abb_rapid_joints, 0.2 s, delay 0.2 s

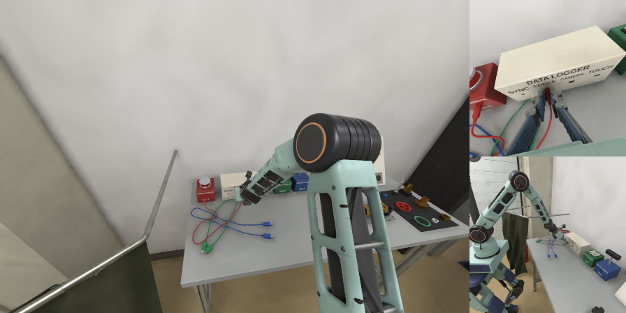R joints -11 36 18 115 -146 17 -37, 602 265 61, 64 26 -72, 38 -93 0, 14. Torso joints 347. Base. Camera 6 154 657, 83 20 -51, 23 -97 0
MoveAbsJ [-11.4,36.2,17.6,115.2,-145.9,17.5,-37.5], vmax, fine, tool0;
g_MoveTo 13.6;
Set_torso [347.0];
Set_base [0.0,0.0,0.0];

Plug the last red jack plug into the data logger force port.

MoveAbsJ [-11.3,37.0,18.0,114.3,-146.5,18.6,-37.3], vmax, fine, tool0;
g_MoveTo 0.0;
